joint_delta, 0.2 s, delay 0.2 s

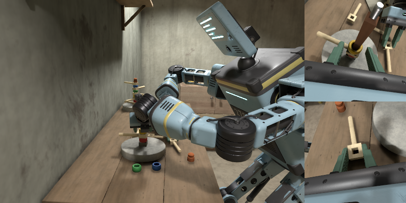R joints -48 127 59 121 125 -27 124, 429 -96 805, -2 76 -65, 100 3 0, 32. L joints 113 25 -77 81 -67 61 -46, 580 -21 890, -6 -75 -66, -100 6 1, 53. Torso joints 310. Base. Camera 705 885 1225, -17 -96 -23, -98 18 0

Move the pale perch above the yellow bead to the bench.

R496504491496507509485515 L506490483497497486507473 B500500500
